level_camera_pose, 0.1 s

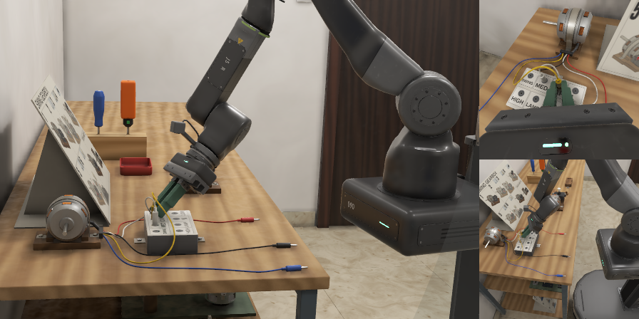R -143 425 1334, -59 70 -40, -56 0 83, 9. Camera 484, 1 23 97, 100 -4 0
R464606584441570460444500583009

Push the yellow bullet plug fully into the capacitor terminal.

R464606583441570460444500583022
